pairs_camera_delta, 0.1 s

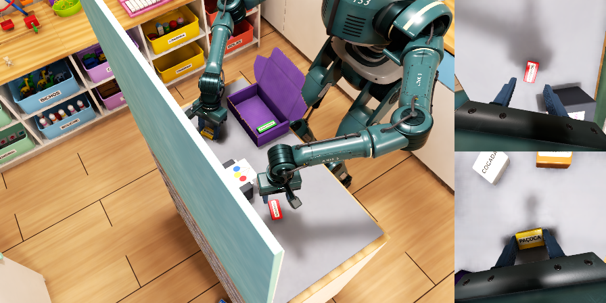R -64 -67 1271, -6 67 74, -83 -45 34, 49. L 142 131 1044, 6 53 84, -99 17 -3, 56. Base. Camera 1859, -6 -53 -85

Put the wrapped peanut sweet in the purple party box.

R: position x=+2 y=-8 z=-8 rotation rx=-0.2 ry=-1.9 rz=-3.0 grip=-8 | base forward=+0 left=+0 turn_left=+0.0
